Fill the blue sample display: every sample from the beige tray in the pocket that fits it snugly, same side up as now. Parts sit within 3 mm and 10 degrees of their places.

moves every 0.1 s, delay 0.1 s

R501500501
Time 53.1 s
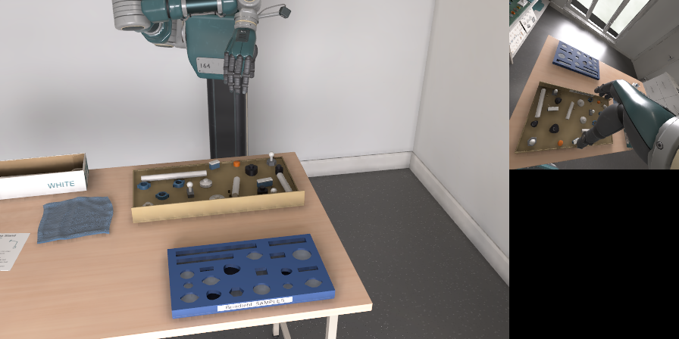C529 R497639619500600500481500402096t515488623i521606624m504606625r487607622l472604602e418597643

R501499501
R500495501e499496500
R500490501e499491500
R500486501e500487500
R501483501e500484500
R501479501e500481500
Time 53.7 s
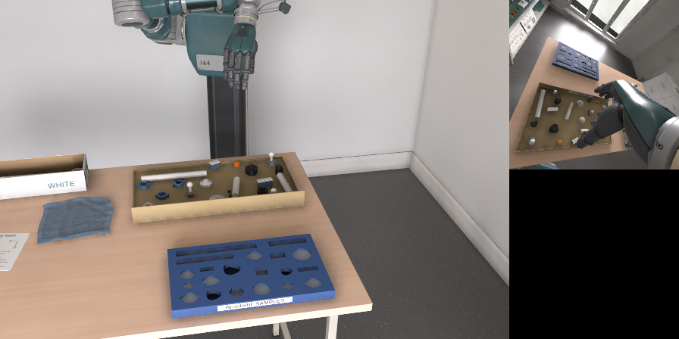C529 R497634618500600500481500402096t515488623i521606624m504606625r487607622l472604602e418591643

R501475501e500478500
R501476501e500478500
R501478501e500479500
R500479501e499480500
R500479501e499480500
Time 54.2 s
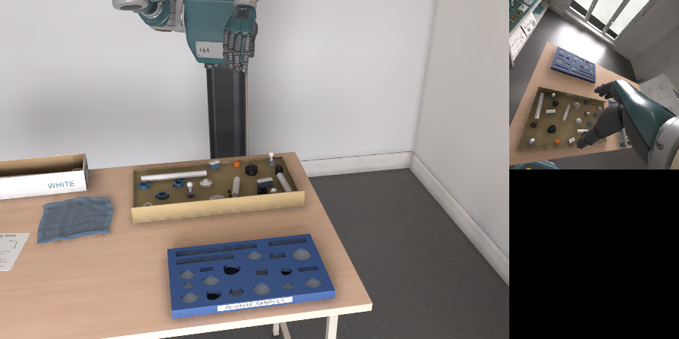C529 R497621618500600500481500402096t515488623i521606624m504606625r487607622l472604602e418579643

R501480501e500480500
R501480501e500480500
R501480501e500481499
R500479501e499480499
R501478501e500479500
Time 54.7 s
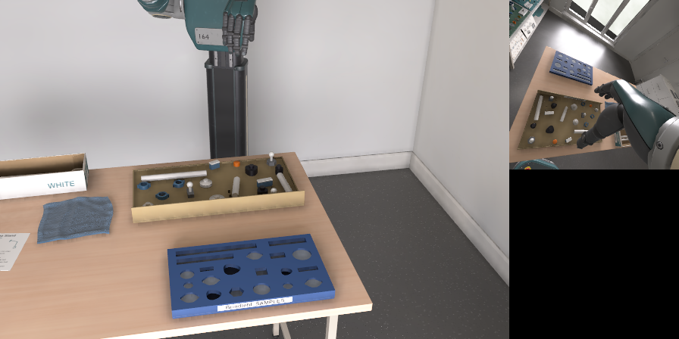C529 R497610618500600500481500402096t515488623i521606624m504606625r487607622l472604602e418568643

R501479501e500480500
R501480501e500481500
R500481501e499481500
R500481501e499481500
R501481501e500482499
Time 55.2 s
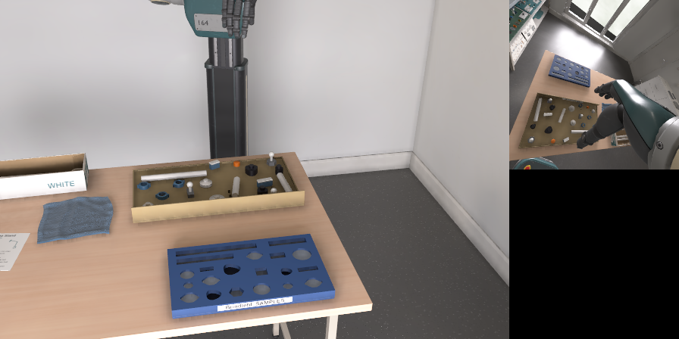C529 R497599618500600500481500402096t515488623i521606624m504606625r487607622l472604602e418557644

R501480501e500481499
R501479502e500479500
R501479502e499479500
R501478501e500479500
R500479501e500480500
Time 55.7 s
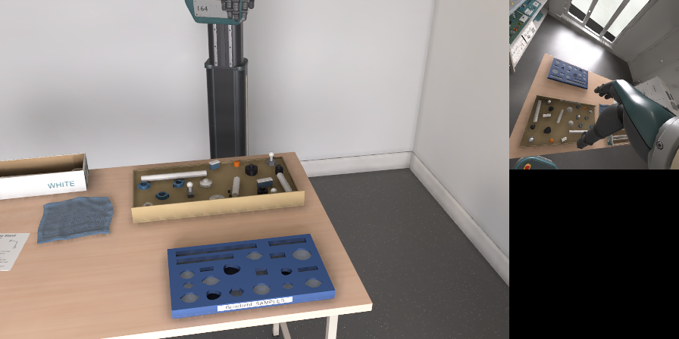C529 R497588619500600500481500402096t515488623i521606624m504606625r487607622l472604602e418546643

R500480501e499481499
R501479501e500480499
R501477501e500478500
R501478501e500479500
R501481501e499481499
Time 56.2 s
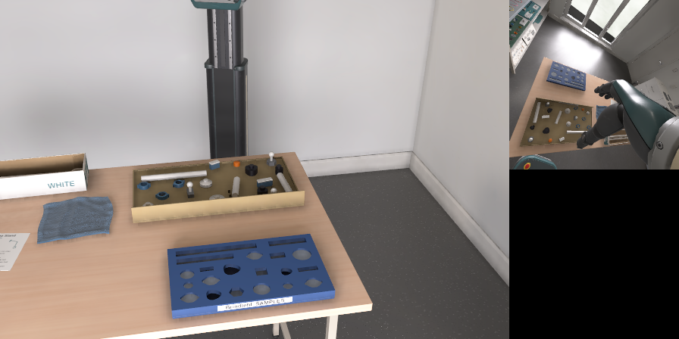C529 R497577618500600500481500402096t515488623i521606624m504606625r487607622l472604602e418534643

R501485501e499482498
R501489502e499487499
R500494502e499493500
R500497501e499499500
hold
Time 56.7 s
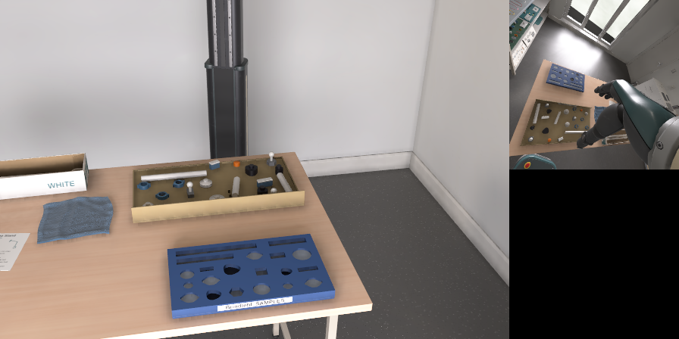C529 R497571619500600500481500402096t515488623i521606624m504606625r487607622l472604602e418529643

hold
hold
R501500502
R502501503501500499500
R504505504503500497500
R507508506506499494500
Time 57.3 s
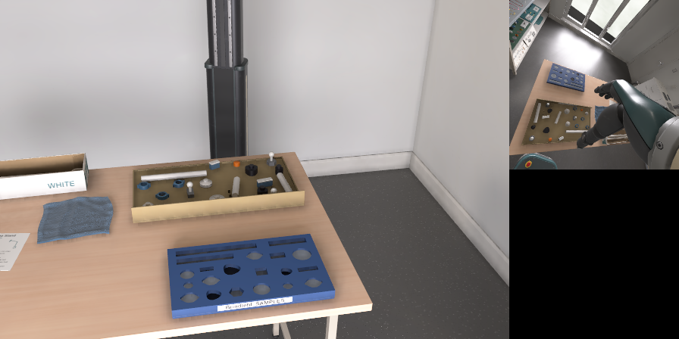C529 R497572619502600502481503402096t515488623i521606624m504606625r487607622l472604602e418530643

R509512510509499490500e492512496
R512514513512499487500e490516495
R514515517514499485500e489521494
R517515521517500482500e487526494
R519514524521501479500e486531494
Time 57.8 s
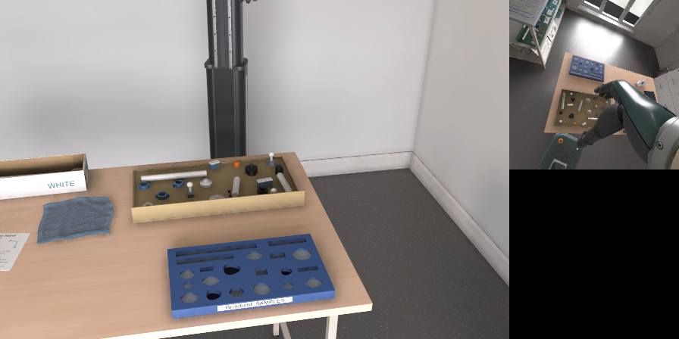C529 R505579628526593526486530406096t515488623i521606624m504606625r487607622l472604602e413539640

R521511527524503476500e484534495
R521505529527504474500e481537497
R520499530531506473500e481542499
R519491528534508472500e481546501
R516484525537510471500e482550504
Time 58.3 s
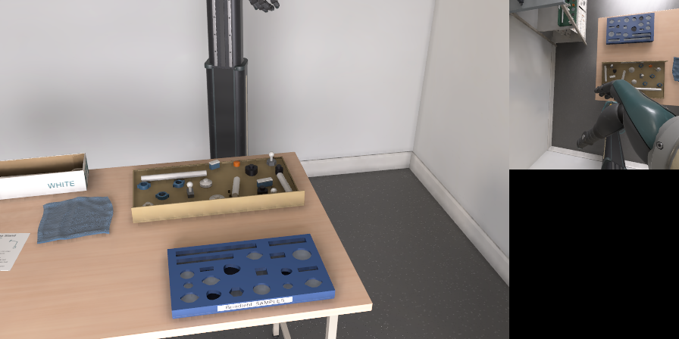C529 R517579644565546560504577436096t515488623i521606624m504606625r487607622l472604602e404560638

R512476519540511470500e481552508
R506471510543513471500e479555513
R498469500546515472500e482555517
R491468488549516472500e481556522
R483472476552516472500e482556527
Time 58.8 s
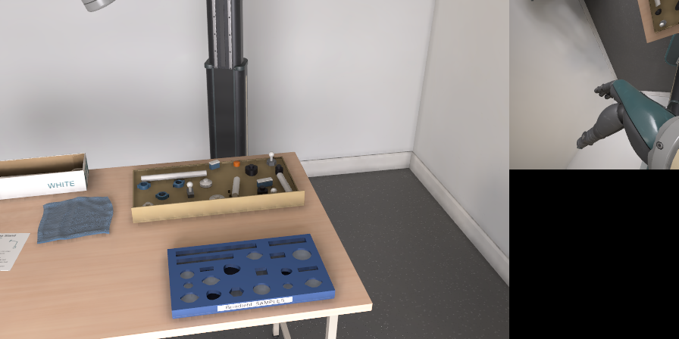C529 R518560646582459541543590504096t515488623i521606624m504606625r487607622l472604602e394587645

R475480465554517474500e482555533
R467492456555517475500e484552538
R461506451556517476500e485549542
R456523448557516477500e487546545
R453539450557516478500
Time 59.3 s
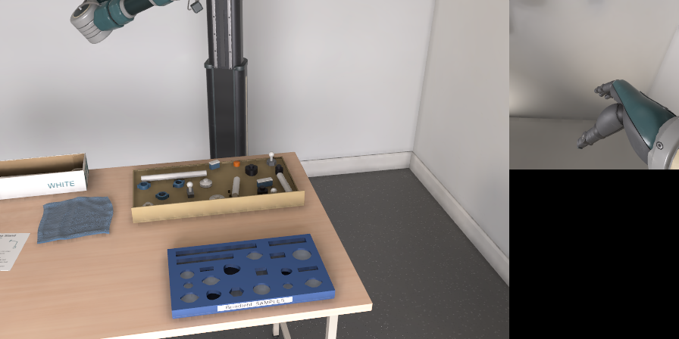C529 R499557618553430452582528550096t515488623i521606624m504606625r487607622l472604602e385613665

R451555456557516480500
R452568466556516481500
R453578477555516482500
R455585489553516483500
R457588500551516485500e495518551
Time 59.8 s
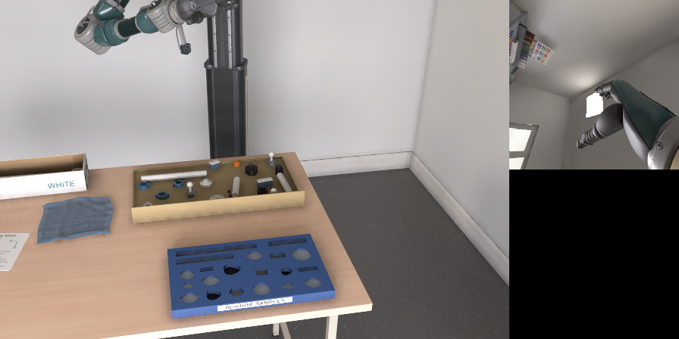C529 R471597600517502401590459514096t515488623i521606624m504606625r487607622l472604602e379627691

R460587510548517487500e498515549
R464584521545516490500e498510545
R467579530543515492500e498506541
R471572538540513494500e498503538
R477563544537510495500e498501535
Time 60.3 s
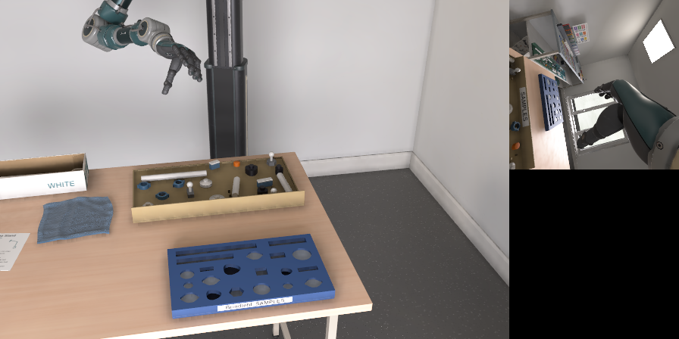C529 R451644613499574433577458452096t515488623i521606624m504606625r487607622l472604602e377632715

R482554548534509496500e498499531
R486544548531507497500e498498527
R490536545527505497500e499497523
R492528542523504498500e498496520
R494521537519504499500e498496517
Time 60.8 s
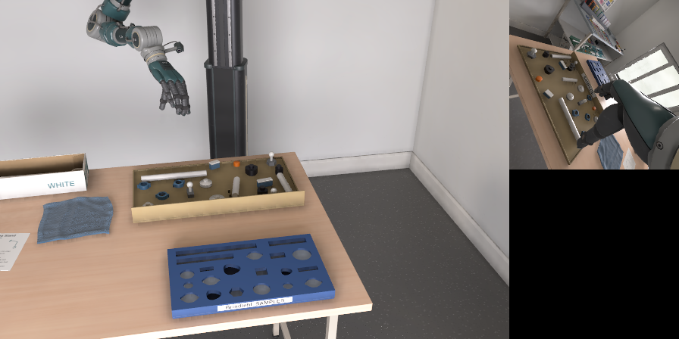C529 R443668639499598481568487428096t515488623i521606624m504606625r487607622l472604602e376631729

R496515530515503499500e499497513
R498511523512501499500e499497509
R499507515508501500500e499498506
R500503508504500500500e499499503
R501501503501500500500e499499501
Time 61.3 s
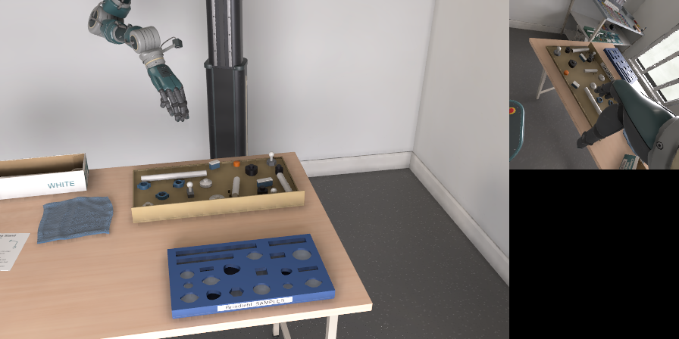C529 R441673651500600500566500425096t515488623i521606624m504606625r487607622l472604602e376630734

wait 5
R502499500
hold
hold
hold
R501500501
Ri501500500r500493501l500499501
Ri502500500m501500500r500467498l502482507
Ri502500500m502500500r502439474l505451500
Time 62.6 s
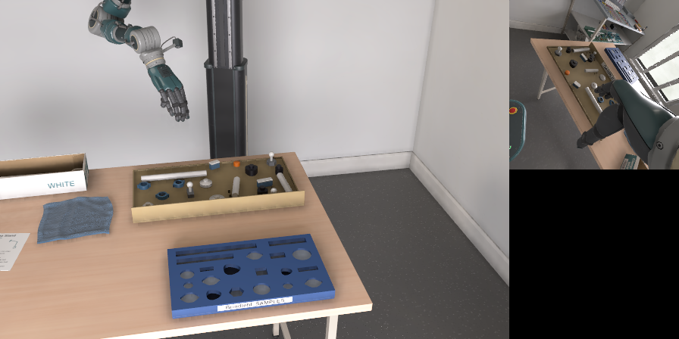C529 R441673651500600500566500425096t515488623i522606624m504606625r487602622l472603603e376630734

Rm502500500r502445453l507438474
Rr504470452l505457454
Rr502493473
Rr500499491l501500480
Rr500500495
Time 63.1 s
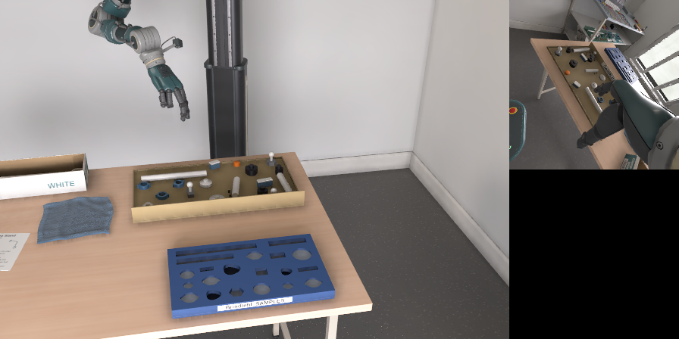C529 R441673651500600500566500425096t515488623i523606624m506606625r490540571l478539565e376630734

Rr500501496l501500496 B501499502
Rr500500498l500500498 B502497507
Rr500500499 B505494515
Rr500500499 B508491523
B512488532
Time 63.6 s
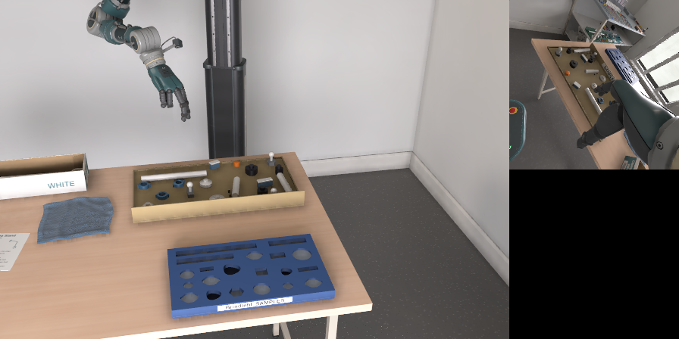C529 R442673649500600500568500427096t515488623i523606624m506606625r490540567l479539559e373630729

B515485540
B518482548
B520480554
B522478560
B524476566
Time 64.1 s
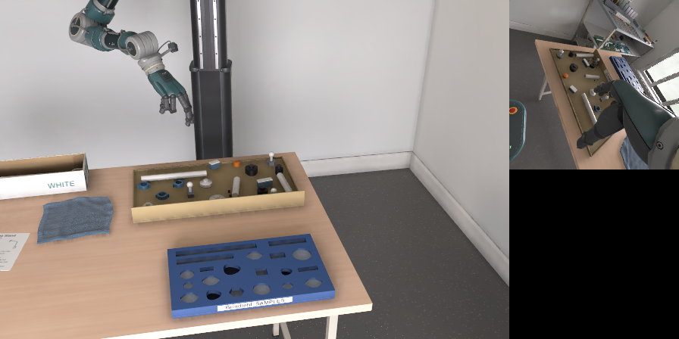C529 R444673639500600500578500437096t515488623i523606624m506606625r490540566l479539559e366630709

B526474571
B528472575
B529471578
B530471581
B531470582
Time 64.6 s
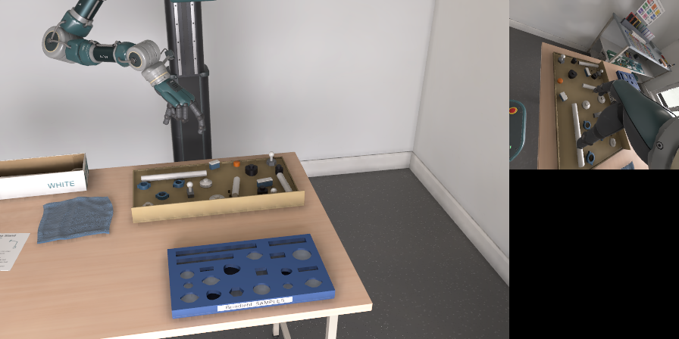C529 R453673621500600500593500463096t515488623i523606624m506606625r490540566l479539559e358630660

B531470583
B531470583
B531470583
B530471581
B529472578
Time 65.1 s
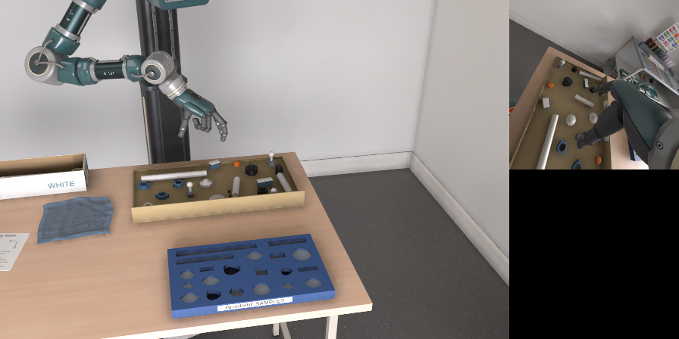C529 R469673606500600500600500494096t515488623i523606624m506606625r490540566l479539559e366630614

B528473574
B526474569
B524476564
B521478559
B519481553
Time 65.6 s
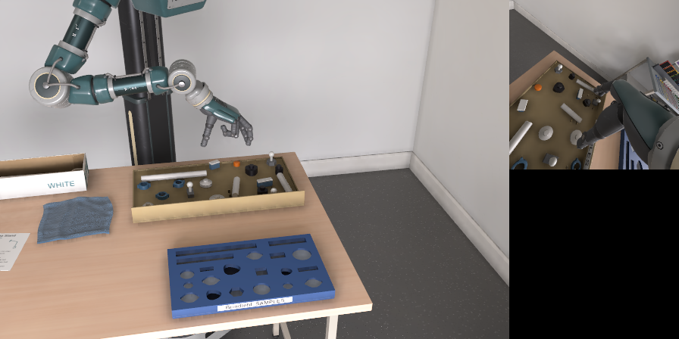C529 R483673598500600500598500518096t515488623i523606624m506606625r490540566l479539559e379630585

B516483546
B514486538
B511488530
B508491522
B504494514
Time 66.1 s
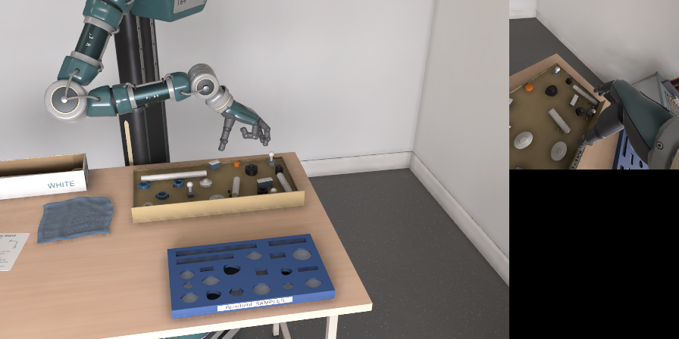C529 R495673595500600500594500534096t515488623i523606624m506606625r490540566l479539559e395630563

hold
hold
hold
hold
hold
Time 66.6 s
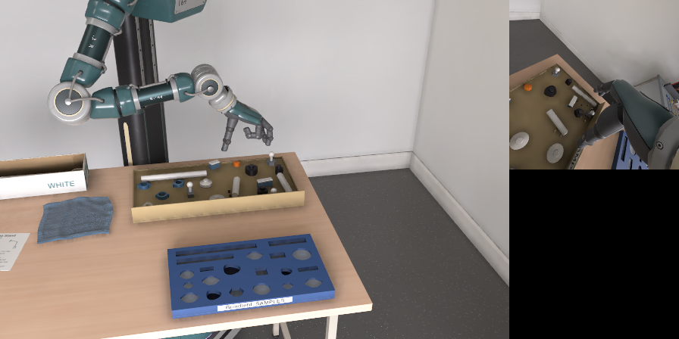C529 R495673595500600500593500536096t515488623i523606624m506606625r490540566l479539559e395630562

R499501501t500503501i501494501m500497500
R499502502500501500500t500508501i501489501m500492500
R498504503500503500500t500512501i500486501m500488500
R498505504500504500500t500512500i500488500m500488500
R497507504500504500500t500511500i500489500m500488500
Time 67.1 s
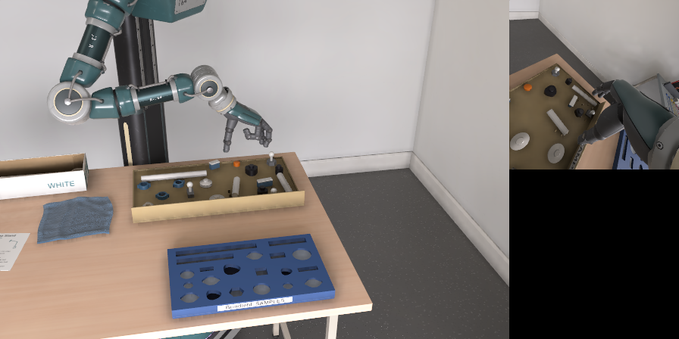C529 R495675595500600500594500533081t515498624i524592626m506596625r490540566l479539559e394631564

R496509504500505500500t500512500i500489500m500488500
R495510504500506500500t500514500i500488500m500488500
R495511505500507500500t500512500i500488500m500488500
R496512505500507500500t500511500i500488500m500488500
R495513505500507500500t500509500i500494500m500488500
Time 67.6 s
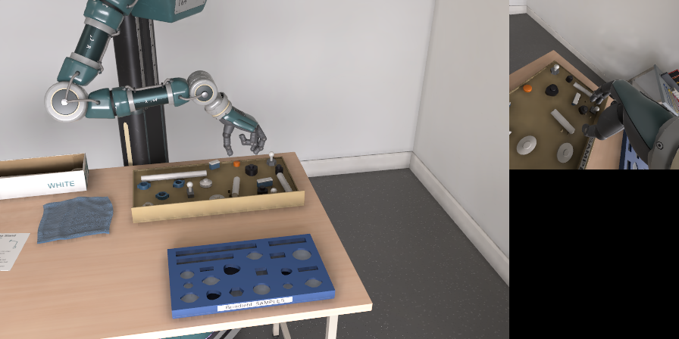C529 R493680597500600501597500523044t515516624i524574626m506578625r490540566l479539559e390632571

R495514504499507500500t500509500i500495500m500495500
R495515505500508500500t500503500m500495500
R495515505500508500500t500503500
R495515505500507500500t500503499i500497499m500496499
R495515504500506500500t500501500i500500499m500499500
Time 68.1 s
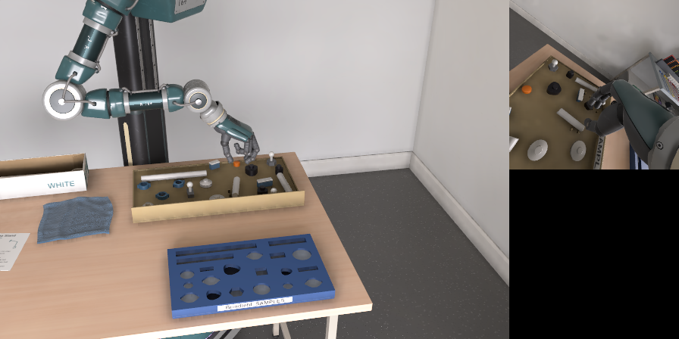C529 R490688599500600501600500509027t515525624i524567626m506567625r490540566l479539559e385634581

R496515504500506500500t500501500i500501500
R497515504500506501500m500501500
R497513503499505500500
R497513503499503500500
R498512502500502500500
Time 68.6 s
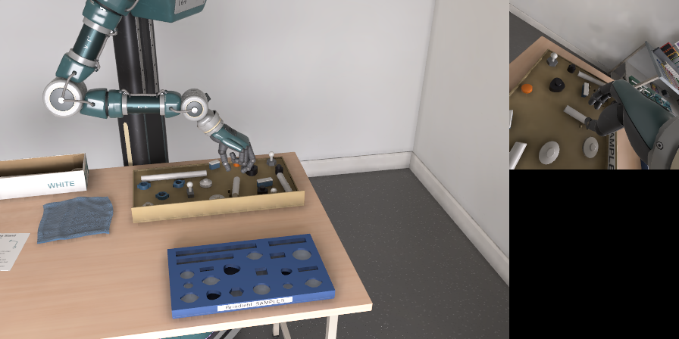C529 R488695600499600501600501499026t515526624i524568625m506567625r490540566l479539559e383635589

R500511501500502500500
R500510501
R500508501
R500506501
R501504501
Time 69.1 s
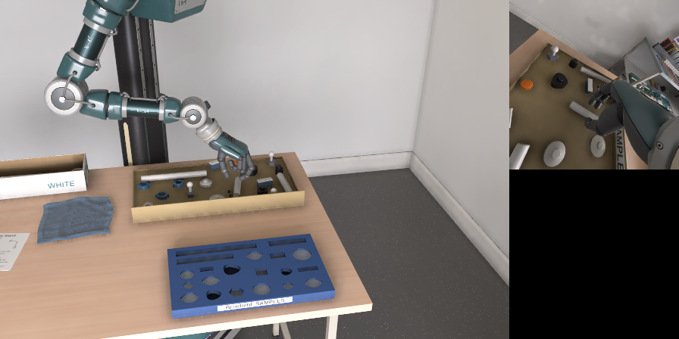C529 R487701601499600501600501497026t515526624i524568625m506567625r490540566l479539559e383636591

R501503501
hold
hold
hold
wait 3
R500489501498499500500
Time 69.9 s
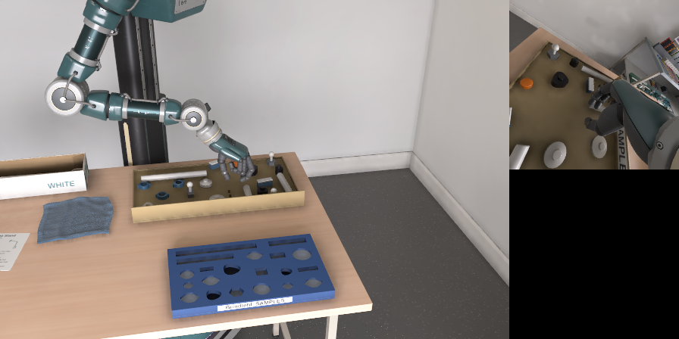C529 R487702601499600501600501497026t515526624i524568625m506567625r490540566l479539559e384636591

R501477499495498500500
R506469493489495499500
R512469485484493499500
R517481478483493500500
R518495474484493500500
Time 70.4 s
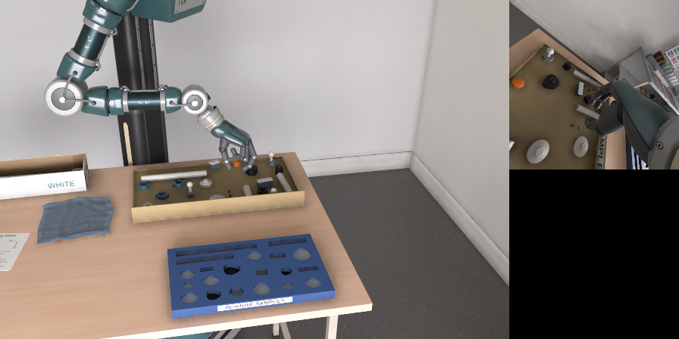C529 R491689595502599483600499505026t515526624i524568625m506567625r490540566l479539559e386637589

R514506480489495500500
R509510488494497500500
R504507496497499500500
R501502499
hold
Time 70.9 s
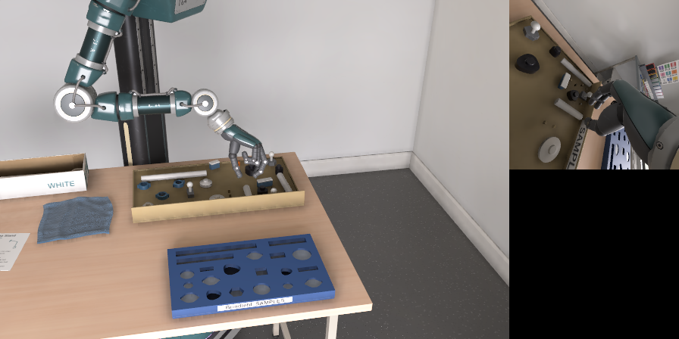C529 R496691587503595469599501511026t515526624i524568625m506567625r490540566l479539559e390638586

hold
hold
hold
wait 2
R502501498504499501500t500502500i500499500
R504504495509498501500t500507498i499497499m500498499r500500499l500500499
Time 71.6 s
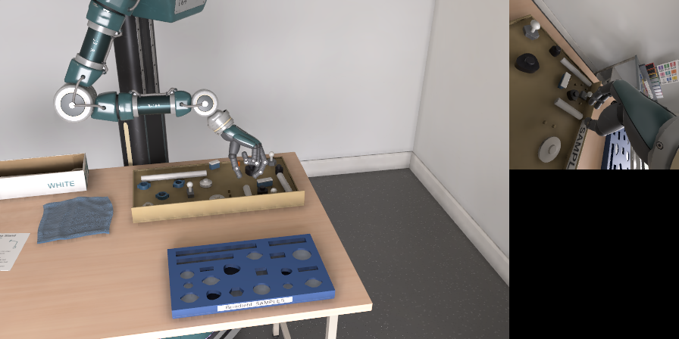C529 R496691587503596471599501512025t515527624i524568625m506567625r490540566l479539559e391638584

R504512494515497502500t500502500i500499500m500499500r499500500l501500500
R502520496519497503500t500506499i500497500m500497500r500500499l500500499
R501522497518497502500t501508498i500495499m500496499r500500497l500500497
R501519498513498501500t500497501i500499500m500500501r500500501l500500501
R500511500507499500500i500502501r500500501
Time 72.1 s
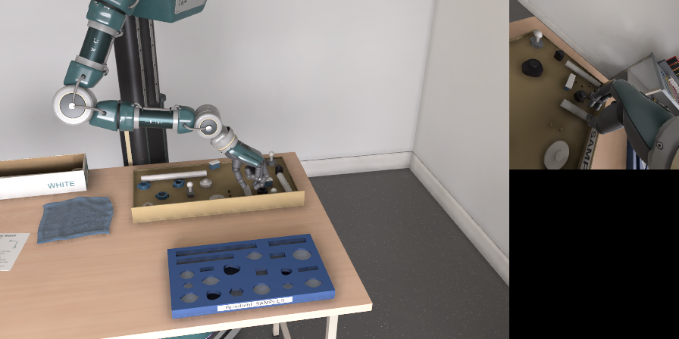C529 R497701585500600499599501517013t516535623i523563625m506563624r490540564l479539557e395634570

Ri500503501l500500502
hold
hold
hold
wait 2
R500505501
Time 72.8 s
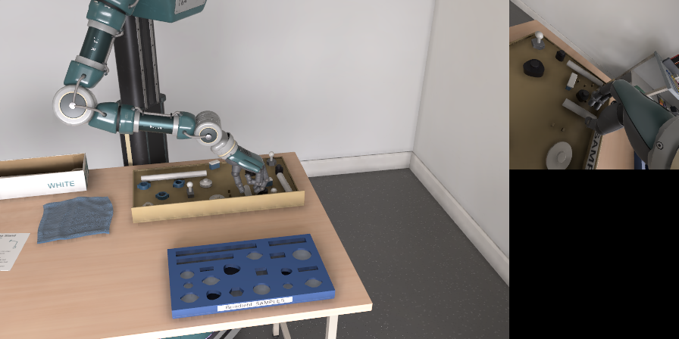C529 R497702585500600501598500517022t515528625i523566626m506566626r490540566l478539559e395634569

R500510500
R500511500
R500510501
R499508502
R500504501
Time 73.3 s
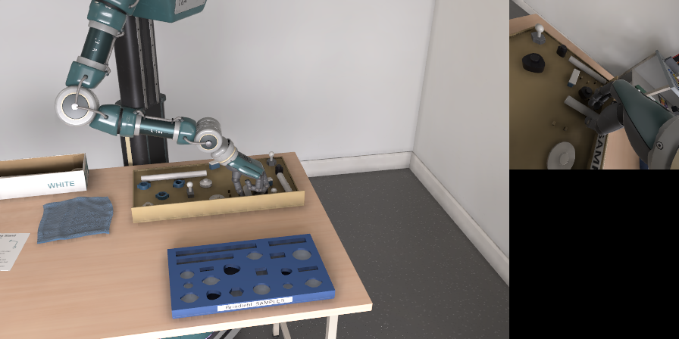C529 R497707585500600501598500517022t515528625i523566626m506566626r490540566l478539559e396635570

R500502501
hold
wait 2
Rt500507500i500495500m500494500
hold
Ri500494500m500494500
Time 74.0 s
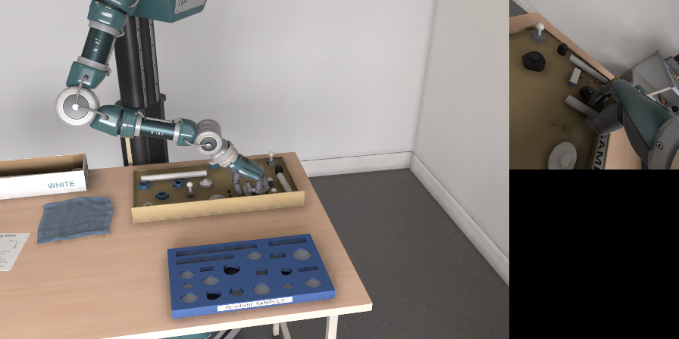C529 R497708585500600501598500517017t515531625i524563626m506563626r490540566l478539559e396635570

Rt500506500i500494500m500499500
Rt500502499i500499499m500498499
Rt500507498i500498499m500496498r500501499l501500499
Rt501509497i499497498m500495498r500500497l501500497
Ri499496499
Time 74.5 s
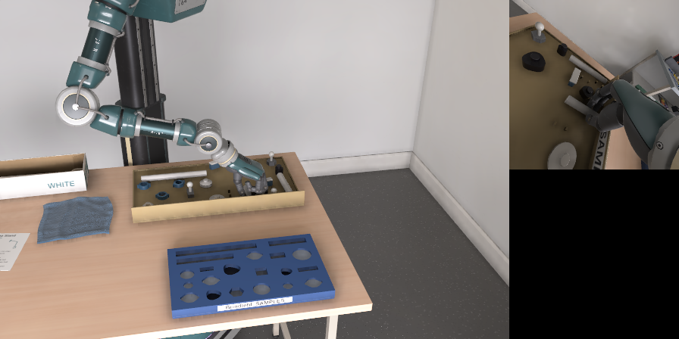C529 R497707585500600501598500517011t515534625i524561626m506560626r490540565l479539559e396635570

R498500501m500495498r500500497l501500497
R494500500r500500497l500500498
R491500500r500500497l500500498
R488500499500500501500r500500497l500500498
R488501499
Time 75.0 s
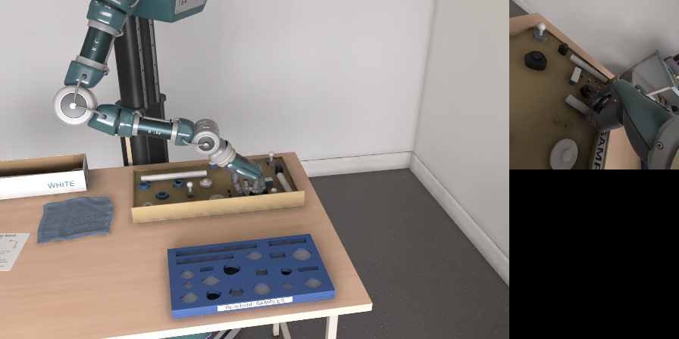C529 R495707585500600501598500517007t516537624i523560625m506559625r490540561l479539555e394633569

R493502500
R497502500t501504499i500497499m499495498r500501499l500501499
hold
hold
Rt500502500i500499500m500498500
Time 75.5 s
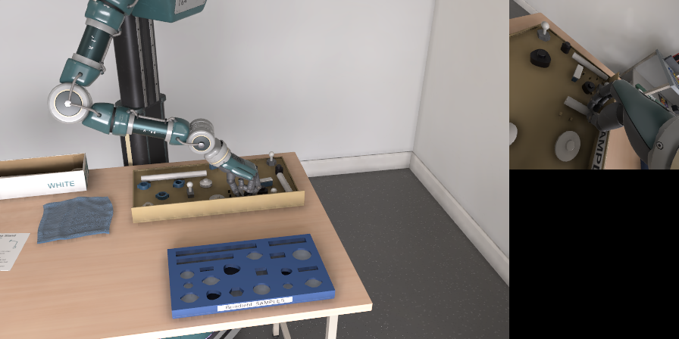C529 R493707585500600501598500517006t515538624i523558625m506559625r490541559l479540553e392633569

Rt500501500i500501500m501500500r500499500l500499500
Rt500499500m500501500
Rt500498500i500502500m500502500
Rt500497500i500503500m500503500
R499502501t500497500i500503500m500503500
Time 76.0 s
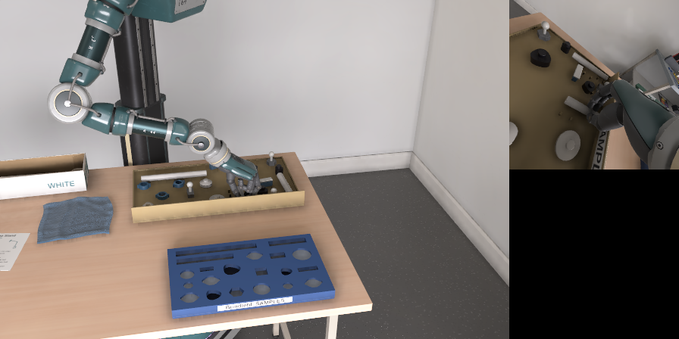C529 R493707584499600501598500517010t515536624i524560625m506562625r491540559l478539553e392633569

Rt500492500i500508500m500507500r500500503l501500502
Rt500492500i500507500
Ri500504500m500503500r500500503l500501504
Rr500500502l500500503
Rm500499500r500500502l500500504
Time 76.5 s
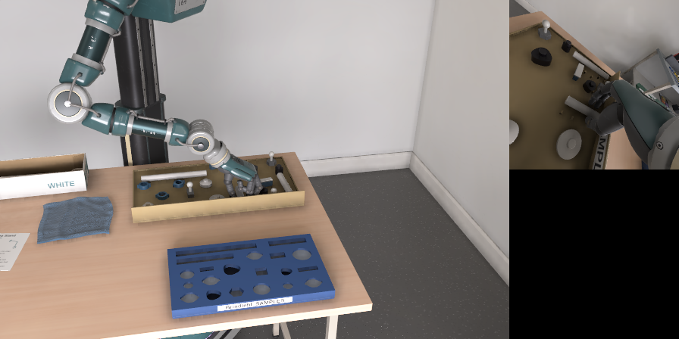C529 R492707584499600501598501517025t515527624i524568625m506568625r491540562l479540556e392633569

Rr500500502
Rr500500502
hold
Rr499500502
R500494502r499501501
R500484503r500501501
